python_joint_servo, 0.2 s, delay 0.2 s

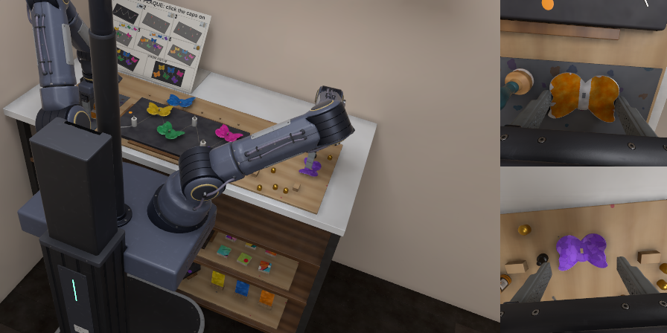R joints 56 41 50 87 -54 69 -82, 475 -423 918, 0 0 -100, -100 0 0, 89. L joints 7 27 -15 112 -21 36 84, 398 339 878, 0 0 -100, -100 2 0, 87. Torso joints 524. Base. Camera -795 -530 1905, 74 18 -65, 34 -93 13
right.servo_j([0.982, 0.713, 0.880, 1.513, -0.947, 1.209, -1.439])
right.gripper.move(0.089)
left.servo_j([0.129, 0.464, -0.264, 1.957, -0.363, 0.634, 1.474])
left.gripper.move(0.087)
torso.move(0.524)
base.move(0.000, 0.000, 0.000)

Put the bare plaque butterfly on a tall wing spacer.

left.servo_j([0.045, 0.355, -0.213, 1.980, -0.394, 0.762, 1.393])
left.gripper.move(0.085)
